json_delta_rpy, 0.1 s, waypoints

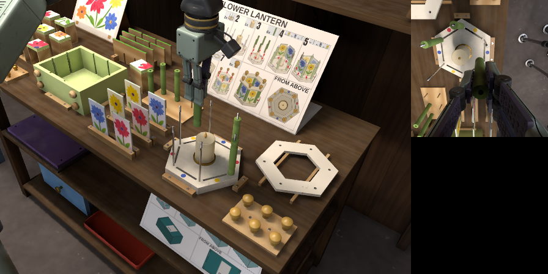R 508 -362 265, 0 0 -100, -91 40 0, 15. Camera -140 -526 701, 75 17 -64, 25 -97 4

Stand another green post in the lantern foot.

{"arm": {"position": {"x": -25.3, "y": -17.5, "z": -11.0}, "rotation": {"roll": -0.3, "pitch": 0.1, "yaw": 0.1}, "grip": 0.00}}
